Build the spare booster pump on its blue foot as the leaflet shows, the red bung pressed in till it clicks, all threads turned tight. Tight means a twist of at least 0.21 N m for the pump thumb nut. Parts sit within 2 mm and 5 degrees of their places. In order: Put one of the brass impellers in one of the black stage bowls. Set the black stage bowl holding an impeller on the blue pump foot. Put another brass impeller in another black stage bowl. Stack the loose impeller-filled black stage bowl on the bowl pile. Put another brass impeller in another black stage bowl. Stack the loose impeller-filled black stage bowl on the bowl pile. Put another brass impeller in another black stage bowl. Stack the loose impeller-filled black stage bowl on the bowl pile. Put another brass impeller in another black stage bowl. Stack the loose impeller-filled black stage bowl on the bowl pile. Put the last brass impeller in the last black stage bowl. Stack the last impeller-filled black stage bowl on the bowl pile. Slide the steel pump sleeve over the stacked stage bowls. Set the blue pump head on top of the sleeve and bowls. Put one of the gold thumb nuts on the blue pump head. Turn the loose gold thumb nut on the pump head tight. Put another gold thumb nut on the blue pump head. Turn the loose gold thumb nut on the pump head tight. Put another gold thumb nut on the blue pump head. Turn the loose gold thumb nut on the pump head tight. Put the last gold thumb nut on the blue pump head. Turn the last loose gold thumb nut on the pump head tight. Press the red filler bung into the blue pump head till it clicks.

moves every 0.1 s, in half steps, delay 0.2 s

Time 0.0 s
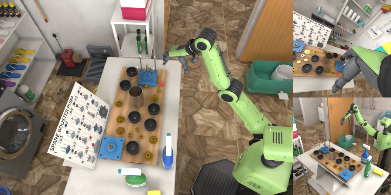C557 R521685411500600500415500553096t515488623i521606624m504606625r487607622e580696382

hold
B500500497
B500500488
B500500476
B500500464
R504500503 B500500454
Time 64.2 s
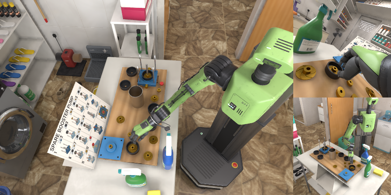C557 R468778355463589474420455460016t515532623i524562625m506563624r490540565e551764433

Rt500501500
Rt500505499i499496499m500496499r500500499
Rt500501500i500499500m500499500r500500501
Rt500505499i500497499m500498499r500500499
Rt500497501i500502501m500501501r500500501
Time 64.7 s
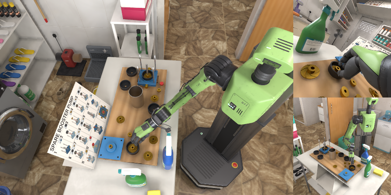C557 R468779354463589473421454460013t515534623i523561625m506561625r490540565e552765433

Rm500501501
hold
R500502500
R500514500500498500500
R501528502
R501534502500498500500
R501532502
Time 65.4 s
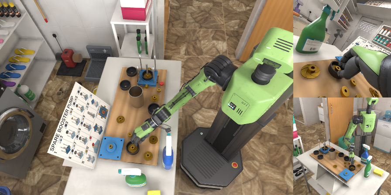C557 R468780354463589473421454459016t515532624i523562626m506562625r490540566e552765433

R500522500
R500510500
R500504500
hold
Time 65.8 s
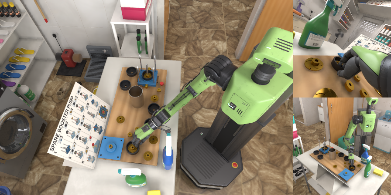C557 R468786355463589472421454458016t515531624i523562626m506562625r490540566e554765433

hold
Rt500504500i500494500m500495500
Rt500505500
Rt500505500i500494499m500494499
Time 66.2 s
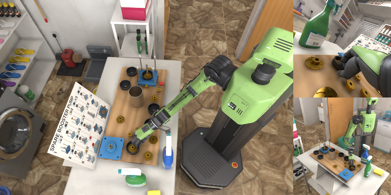C557 R468787355463589472421455458016t515531624i523562626m506562626r490540566e554765433

Rt500501500m500499499
Rt500503499i500496499m500498499r500500499
Rt500505498i500496499m500497499r500500497
Rt500504498i500497499m500498499
Rt500504499i499497499m500498499r500500497
Rr500500497
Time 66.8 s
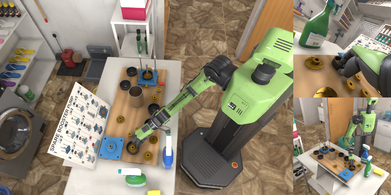C557 R468787355463589472421455458004t515537624i524556625m507556625r490540565e554765433

Rt501505499i499497499
Rt501506498i500496499m499498499r500500497
R500498500t501507498m499497499r500501497
R501486497t501508498i499495499m500496499
R500470496i499495498m500496499r500501498
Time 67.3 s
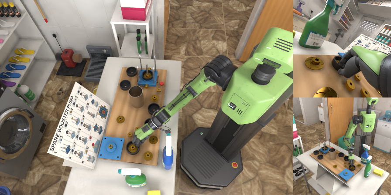C557 R468787355464589472421455458003t515537624i523555625m506556624r490540561e554765433

R498452496498502501500i499494498r500501498
R500436500498504501500t501510497i499494498m499495498
R503422505500506500500t501511496r500501498
R506410508500508500500m500494497r500501499
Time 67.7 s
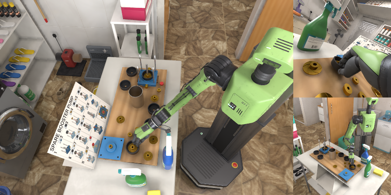C557 R468781354463589472421454459003t515537624i524554625m506556625r490542558e553765432

R511404512500510500500i498494497
R513404513500512500500
R508406507500512500500
R499408498500512500500
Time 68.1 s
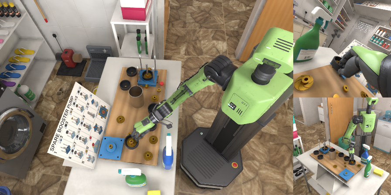C557 R469763356461589474419454464002t515537624i524554625m507555625r490543556e545763434

R486414480500508500500
R475420463500504500500
R472434458
R478448462501496502500
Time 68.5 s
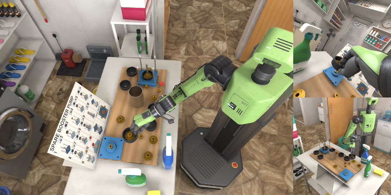C557 R469743356459588477416454471002t515538624i523554625m507555625r490543556e534762423

R487464471501496502500
R493474481
R497486490500498500500
hold
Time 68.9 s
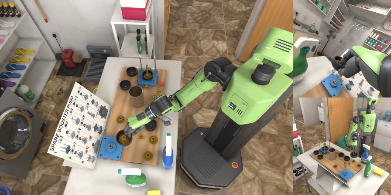C557 R464731347460589477417454469002t515538624i523554625m507555625r490543556e525759403

R500498500
hold
hold
hold
B500500498
